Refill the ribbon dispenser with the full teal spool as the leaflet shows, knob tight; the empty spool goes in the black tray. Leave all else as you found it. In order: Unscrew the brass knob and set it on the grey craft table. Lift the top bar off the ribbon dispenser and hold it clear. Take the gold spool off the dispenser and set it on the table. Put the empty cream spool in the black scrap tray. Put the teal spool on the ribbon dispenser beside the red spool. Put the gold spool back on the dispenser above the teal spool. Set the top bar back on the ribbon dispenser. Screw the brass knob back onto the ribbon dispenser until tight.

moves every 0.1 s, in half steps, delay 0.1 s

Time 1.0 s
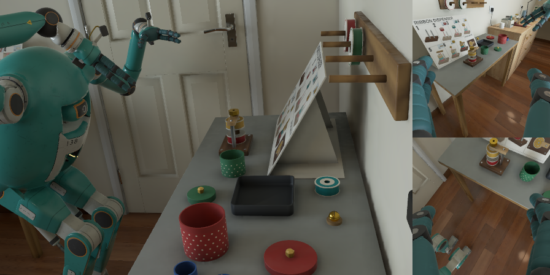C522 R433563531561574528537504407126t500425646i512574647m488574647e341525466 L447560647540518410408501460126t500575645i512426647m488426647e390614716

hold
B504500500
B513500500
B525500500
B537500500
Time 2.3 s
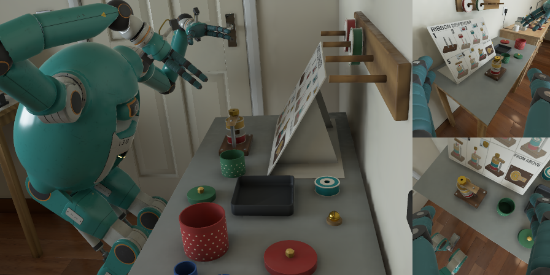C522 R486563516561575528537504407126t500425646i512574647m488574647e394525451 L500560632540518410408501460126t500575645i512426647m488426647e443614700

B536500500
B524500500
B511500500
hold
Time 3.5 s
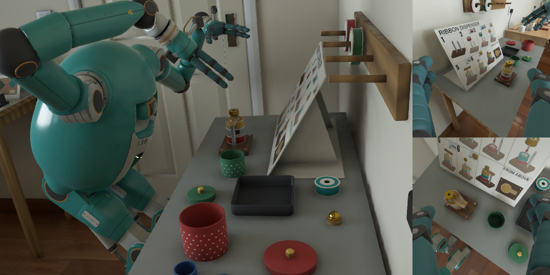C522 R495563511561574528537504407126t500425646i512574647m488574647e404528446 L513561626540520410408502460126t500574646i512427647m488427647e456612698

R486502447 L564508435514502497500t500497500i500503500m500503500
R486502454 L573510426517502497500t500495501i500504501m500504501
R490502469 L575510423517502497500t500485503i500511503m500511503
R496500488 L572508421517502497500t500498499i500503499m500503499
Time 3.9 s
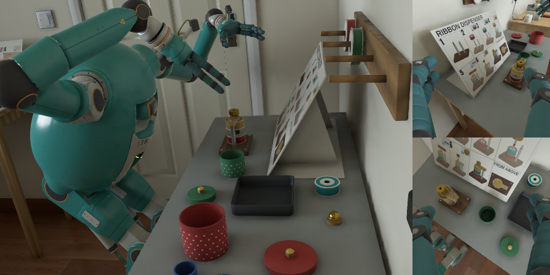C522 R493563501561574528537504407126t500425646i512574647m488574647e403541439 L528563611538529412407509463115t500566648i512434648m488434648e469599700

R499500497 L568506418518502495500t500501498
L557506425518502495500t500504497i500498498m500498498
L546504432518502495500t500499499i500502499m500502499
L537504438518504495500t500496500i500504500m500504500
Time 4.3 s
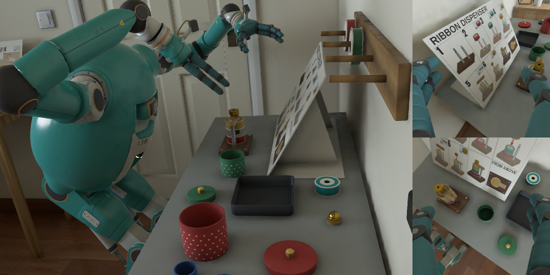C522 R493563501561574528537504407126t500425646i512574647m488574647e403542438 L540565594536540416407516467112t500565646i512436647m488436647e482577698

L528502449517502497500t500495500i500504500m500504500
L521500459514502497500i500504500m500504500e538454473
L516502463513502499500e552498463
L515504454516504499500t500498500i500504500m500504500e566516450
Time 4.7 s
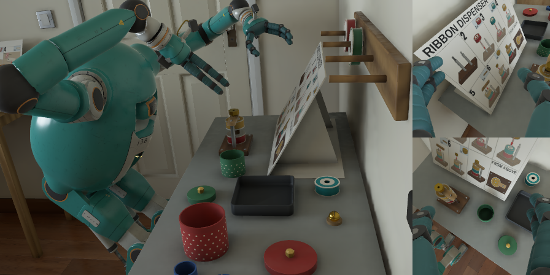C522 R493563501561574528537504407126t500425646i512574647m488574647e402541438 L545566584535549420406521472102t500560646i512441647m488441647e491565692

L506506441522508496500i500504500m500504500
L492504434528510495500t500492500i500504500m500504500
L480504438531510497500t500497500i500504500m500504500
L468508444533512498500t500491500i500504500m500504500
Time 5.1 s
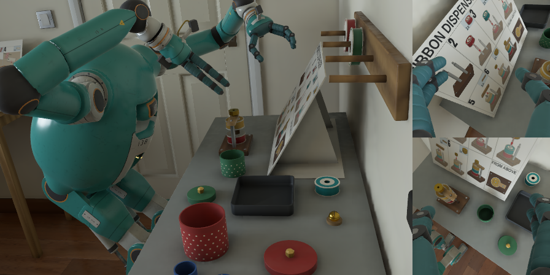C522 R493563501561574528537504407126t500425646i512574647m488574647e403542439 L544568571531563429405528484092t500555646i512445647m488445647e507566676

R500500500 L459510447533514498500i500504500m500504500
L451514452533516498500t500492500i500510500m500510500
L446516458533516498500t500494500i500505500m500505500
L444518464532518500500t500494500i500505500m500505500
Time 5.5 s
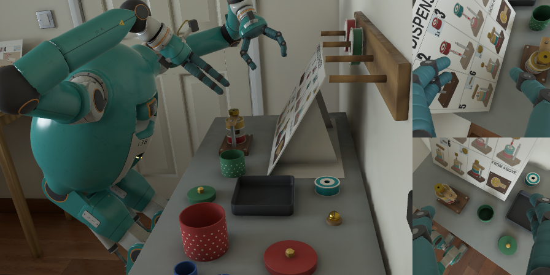C522 R493563501561574528537504407126t500425646i512574647m488574647e403542439 L534571561525579444405532502077t500547646i512453647m488453647e516562659

L445520467532518503500t500495500i500505500m500505500
L447522471532518503500t500494500
L448524474532520503500i500505500m500505500
L449526475531520504500i500505500m500505500
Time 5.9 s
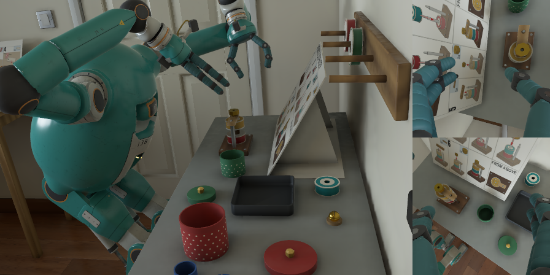C522 R493563501561574528537504407126t500425646i512574647m488574647e403542439 L522576555517591461407527523066t500540646i512458647m488458647e521557644

L454526478530520506500t500496500i500505500m500505500
Re501500498 L458526481530522506500t500495500i500505500m500505500e501468445
L464526482529522508500i500505500m500505500e496454453
L467524485528520509500t500495500i500505500m500505500e496464453
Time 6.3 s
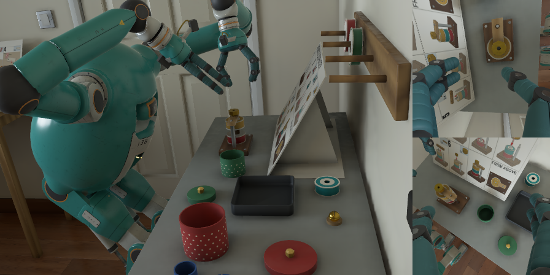C522 R493563501561574528537504407126t500425646i512574647m488574647e403542438 L512582552508598481411516543055t500536646i512463647m488463647e522551632

L471526485528520509500i500505500m500505500e496476446
L479522488523518509500t500496500i500505500m500505500e494478452
L486516493517514507500t500491498i500506499m500506499e494482469
L491508496509508504500t500499500i500503500m500503500e496486485
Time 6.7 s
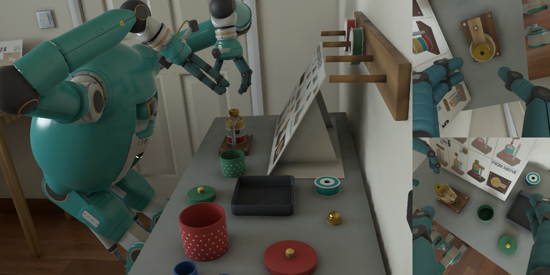C522 R493563501561574528537504407126t500425646i512574647m488574647e403542438 L507587550501600498417502555044t500530646i512469647m488469647e521546622

Lt500501500i500501500m500501500
hold
L502502501500500500500
hold
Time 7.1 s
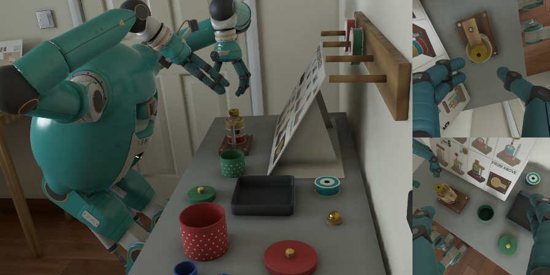C522 R493563501561574528537504407126t500425646i512574647m488574647e403542438 L507587549500600500418500557043t500531646i512470647m488470647e521545622

L501506498
L501514496
L500528493
L501542491
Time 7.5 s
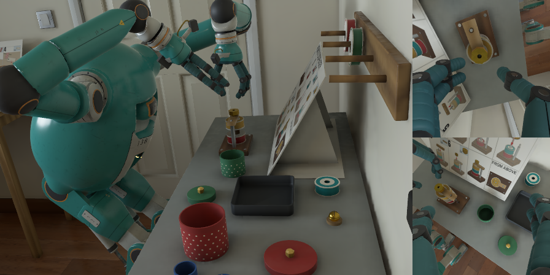C522 R493563501561574528537504407126t500425646i512574647m488574647e403542438 L507590549500600500418500557043t500531646i512470647m488470647e521547621

L501546491
L502542494
L501536498
L500530500
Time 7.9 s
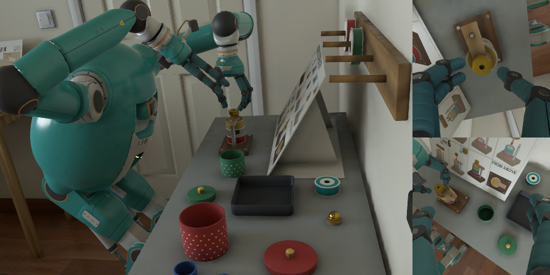C522 R493563501561574528537504407126t500425646i512574647m488574647e403542438 L507599547500600500418500557043t500531646i512470647m488470647e522552620

L500520500
L500510500
hold
hold
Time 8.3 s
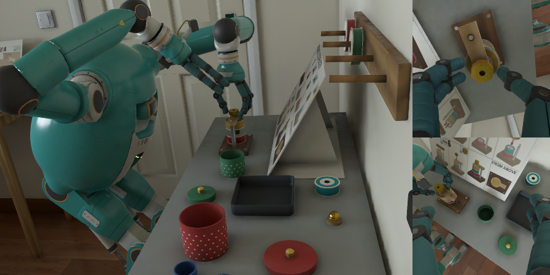C522 R493563501561574528537504407126t500425646i512574647m488574647e403542438 L507602547500600500418500557043t500531646i512470647m488470647e522554620

Lt500492500i500508500m500508500
Lt500488500i500512500m500512500
Lt500494500i500505500m500505500
Lt500491497i500507498m500507498
Lt500482492i500512495m500512495
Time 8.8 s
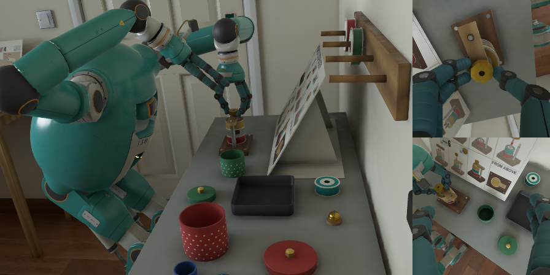C522 R493563501561574528537504407126t500425646i512574647m488574647e403542438 L507602548500600500418500557028t500523646i512479647m488479647e522554621

Lt500472486i500520492m500520492
Lt500470485i500521492m500520492
Lt500470485i500521492
hold
Lm500519492
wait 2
L503498499500486500500
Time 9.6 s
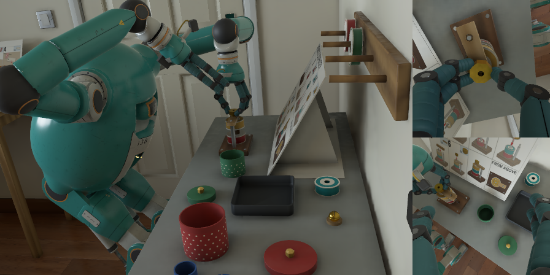C522 R493563501561574528537504407126t500425646i512574647m488574647e403542438 L507603548500600500418500557020t500520644i512482645m488483645e522554621

L504498498500474500500
L504498498500468500500
L503498499500466500500
L503498499500464500500
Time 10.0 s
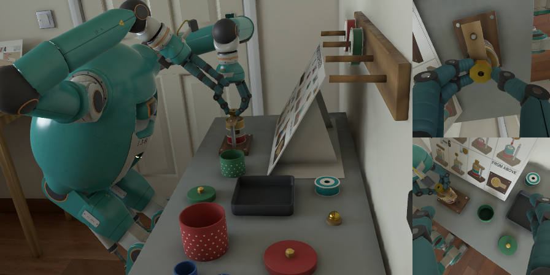C522 R493563501561574528537504407126t500425646i512574647m488574647e403542438 L507603548500600500409500541020t500520644i512482645m488483645e522553621

L504498498500464500500
L504498498500466500500
L503498499500466500500e497486501
L503498499500456500500
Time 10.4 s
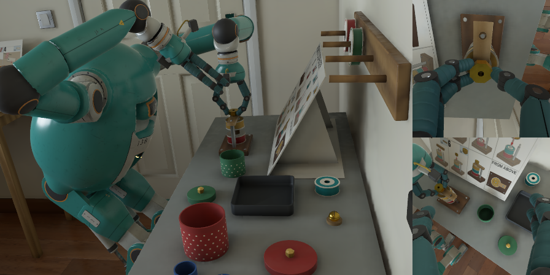C522 R493563501561574528537504407126t500425646i512574647m488574647e403542438 L507603548500600500401500517020t500520644i512482645m488483645e522552621

L504498498500442500500
L504498498500422500500
L503496499500406500500
L503496499499400502500
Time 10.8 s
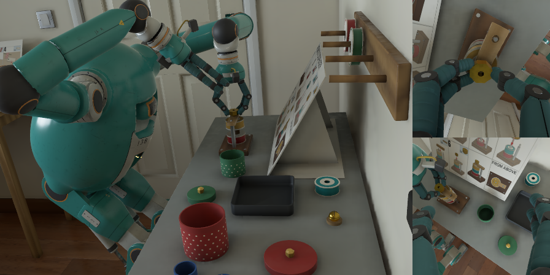C522 R493563501561574528537504407126t500425646i512574647m488574647e403542438 L507602548500600501405500469020t500520644i512482645m488483645e522550621

L503496499499398502500
L503496499500396500500e495478507
L503496499500396500500
L503496499500398500500
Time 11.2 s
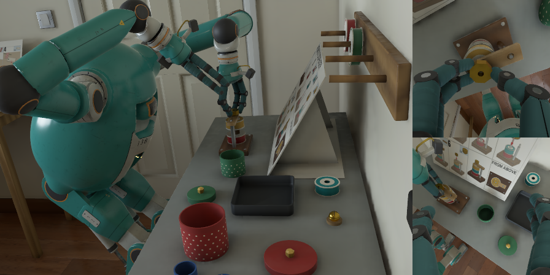C522 R493563501561574528537504407126t500425646i512574647m488574647e403542438 L507602547500600501452500412020t500520644i512482645m488483645e521546621

L503496499500398500500
L503496499499398502500
L503496499497398501500e494478505
L502496501500398500500i500522491m500520492
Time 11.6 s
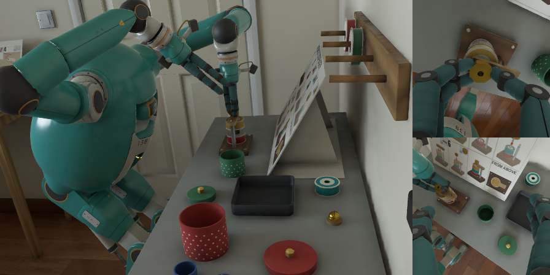C522 R493563501561574528537504407126t500425646i512574647m488574647e403542438 L507602547500600500526501403020t500519644i512482645m488483645e520543621

L502496501500398500500
L502496501500398500500
L500496500499398502500
L500496500499400502500e492476502
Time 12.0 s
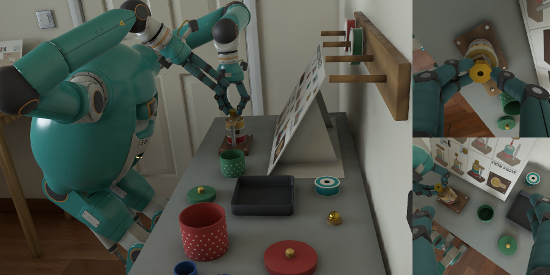C522 R493563501561574528537504407126t500425646i512574647m488574647e403542438 L507602547500600501585500448020t500519644i512482645m488483645e519540621

L500496500500400500500
L500496500500398500500
L498496499500398500500t500472486i500522491m500520492
L498494499500400500500
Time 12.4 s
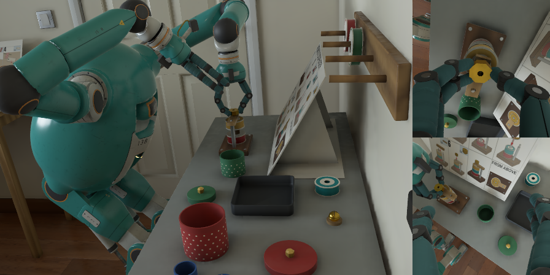C522 R493563501561574528537504407126t500425646i512574647m488574647e403542438 L507602548499600501598500521020t500519644i512482645m488483645e517535622

L498496499500402500500
L499496497498416499500
L499494497498434499500e489478498
L499494497500462500500t500473486i500521491m500518492
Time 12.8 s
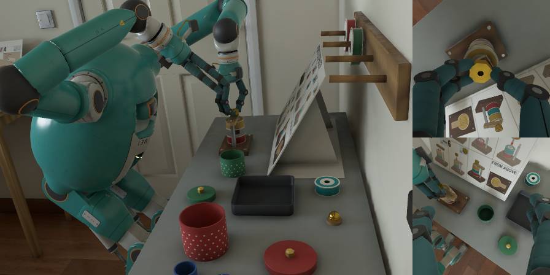C522 R493563501561574528537504407126t500425646i512574647m488574647e403542438 L507602548500600500564500577020t500520644i512482645m488483645e516531621

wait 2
Lt500479491i500516494m500514495
Lt500493498i500505499m500505499
L499496497t500501500i500499500m500499500
Lt500502500i500498500m500498500
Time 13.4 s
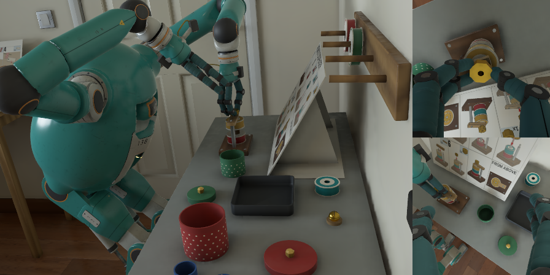C522 R493563501561574528537504407126t500425646i512574647m488574647e403542438 L507602548500600501555500583022t500521645i512482646m488483646e515531621

Lt500502500i500497500m500497500
Lt500503500i500496500m500496500
Lt500504499i500494500m500494500
Lt500505500m500494501
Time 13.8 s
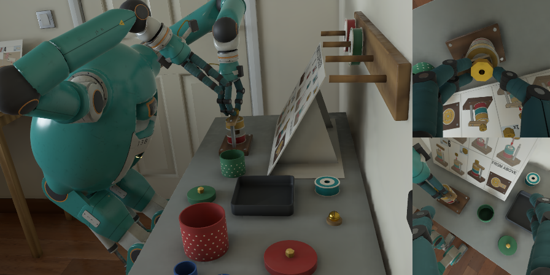C522 R493563501561574528537504407126t500425646i512574647m488574647e403542438 L507602547500600500556500583029t500525645i512478646m488479646e515531621

Lt500502500
Li500498501m500497501
hold
hold
L500500500500504500500
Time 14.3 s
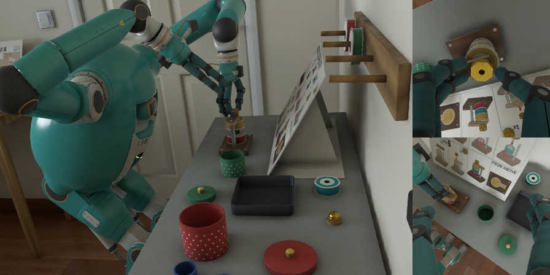C522 R493563501561574528537504407126t500425646i512574647m488574647e403542438 L507602547500600500556500583037t500528645i512473647m488474647e515531621

L500500500500526500500
L500500500500552500500
L500500500500576500500
L500500500498594499500
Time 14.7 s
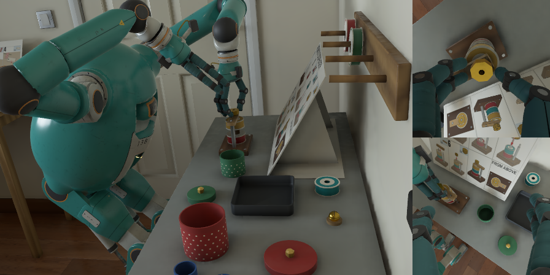C522 R493563501561574528537504407126t500425646i512574647m488574647e403542438 L507602547500600500581500558037t500528645i512473647m488474647e516533621

L502502501499602497500
L502502501501604498500e506514499
L500500500501604498500
L498500499500602500500
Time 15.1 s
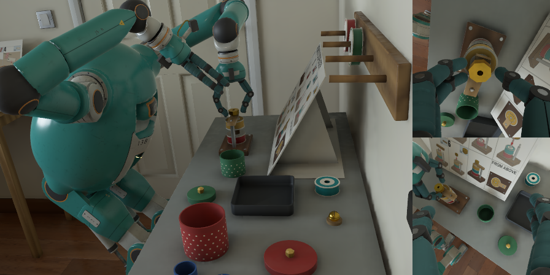C522 R493563501561574528537504407126t500425646i512574647m488574647e403542438 L507602547500600500599500485037t500528645i512473647m488474647e518537622

L500502500500602500500
L502500501501604498500
L500500500501604498500
L498500499500604500500e504512498
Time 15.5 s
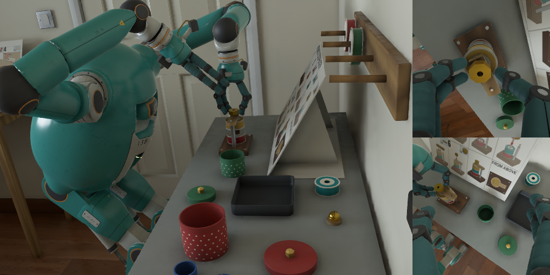C522 R493563501561574528537504407126t500425646i512574647m488574647e403542438 L507602547500600501561500420037t500528645i512473647m488474647e520542621

L500500500500604500500
L500500500498602499500
L500502500498602499500
L500500500501604498500
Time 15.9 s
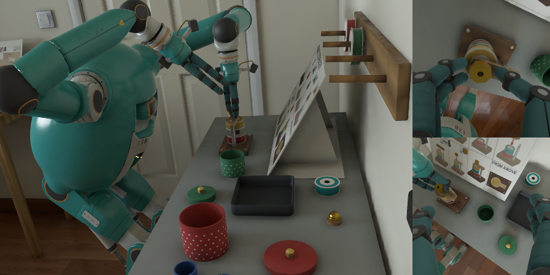C522 R493563501561574528537504407126t500425646i512574647m488574647e403542438 L507602547500600500488500401037t500528645i512473647m488474647e521546621

L500500500501604498500e502510497
L500500500500604500500
L501500503500602500500
L502500501500602500500
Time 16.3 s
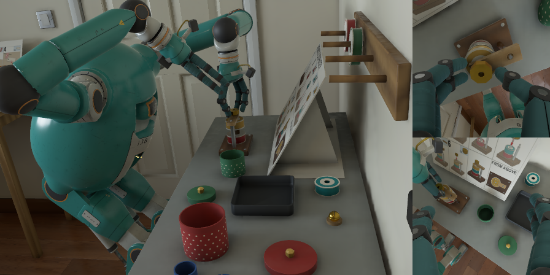C522 R493563501561574528537504407126t500425646i512574647m488574647e403542438 L507602548500600500422500437037t500528645i512473647m488474647e521549621

L500500500499604497500
L500500500499604497500e502508501
L500500500500604500500
L500500500500604500500
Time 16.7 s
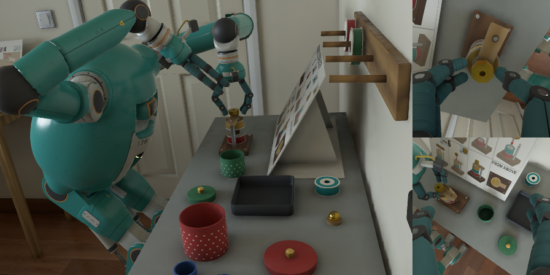C522 R493563501561574528537504407126t500425646i512574647m488574647e403542438 L507602548500600500401500510037t500528645i512473647m488474647e522551621

L500500500501604498500
L500500500501602498500
L500500500500602500500e501508498
L500500500500600500500t500497501i500505500m500504500
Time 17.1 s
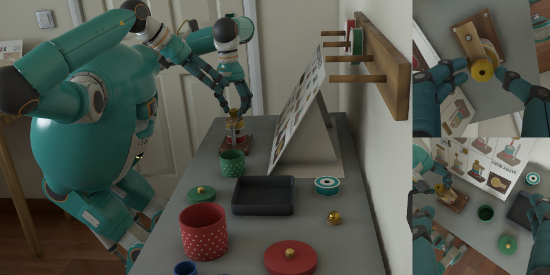C522 R493563501561574528537504407126t500425646i512574647m488574647e403542438 L507602547500600500436500577037t500528645i512473647m488474647e522554620

L500500500500586500500t500490501i500506500m500505500
L500502500500568500500t500496500i500506500m500505500
L500500500501538498500t500494500i500506500m500505500
L500500500t500500499i500505500m500505500
